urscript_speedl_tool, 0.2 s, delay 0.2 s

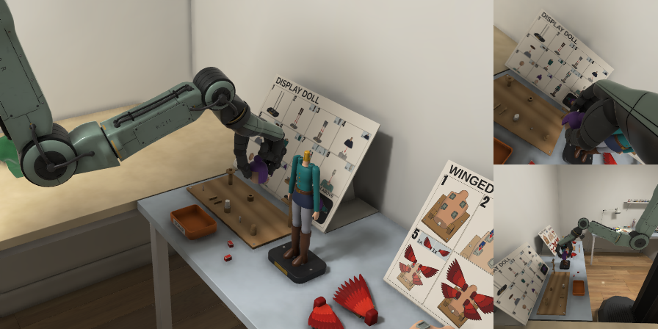R 37 655 1198, 2 100 1, 83 -2 56, 34, tips 20 31 148, 30 83 149, 8 84 150, -14 52 68. Camera 1590, 1 47 88, 100 -2 0

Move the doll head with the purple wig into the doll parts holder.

speedl(in_tool([0.008, -0.004, 0.157, 0.00, 0.00, 0.00]), a=5)
rq_move(212)
set_thumb([0.000, 0.000, 0.000])
set_index([0.000, 0.000, 0.000])
set_middle([0.000, 0.000, 0.000])
set_ring([0.000, 0.000, 0.000])
